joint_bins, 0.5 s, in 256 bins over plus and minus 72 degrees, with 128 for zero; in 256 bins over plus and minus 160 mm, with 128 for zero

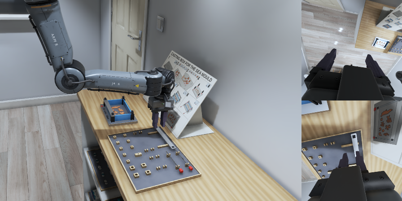R joints 9 1 11 81 -41 -90 -59, 468 -274 70, 0 1 -100, 100 -1 0, 26. L joints 153 49 -142 106 -83 35 131, 440 374 555, 0 0 -100, 0 -100 0, 94. Torso joints 726. Base. Camera -6 -1152 665, 39 81 -44, 91 -40 8

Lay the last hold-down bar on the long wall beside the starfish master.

134 134 128 114 129 136 124 70 128 128 128 128 128 128 128 255 128 128 128 128
